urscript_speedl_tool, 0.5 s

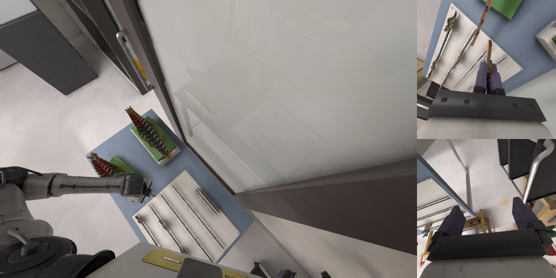R 317 736 -322, -14 95 -28, 60 -14 -79, 94. L -304 761 28, -10 99 -10, 31 13 94, 6. Camera 981, 0 93 37, 100 0 0

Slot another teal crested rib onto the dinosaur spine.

speedl(in_tool([0.000, 0.000, 0.000, 0.00, 0.00, 0.00]), a=5) # right
rq_move(0) # right
speedl(in_tool([0.098, -0.002, -0.014, -0.06, -0.05, -0.67]), a=5) # left
rq_move(255) # left
